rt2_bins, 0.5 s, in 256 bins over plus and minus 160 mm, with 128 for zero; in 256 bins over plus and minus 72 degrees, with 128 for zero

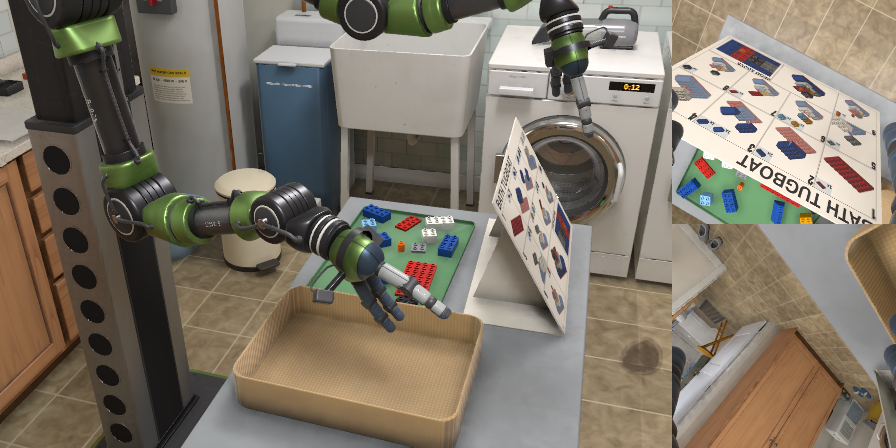R 676 -381 1058, 72 1 -69, -59 53 -60, 126, tips 0 -75 146, 12 74 147, -12 74 147. L 841 154 1183, 17 25 -95, 39 -90 -17, 126, tips 0 75 145, 12 -74 147, -12 -74 147. Base. Camera 871 -1201 1676, -30 82 -49, 94 33 -3

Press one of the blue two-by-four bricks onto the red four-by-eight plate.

0 128 128 128 128 128 128 0 128 128 128 128 128 128 128 128 128 119 129 129 156 120 91 42 128 117 128 128 140 128 128 140 128 128 128 128
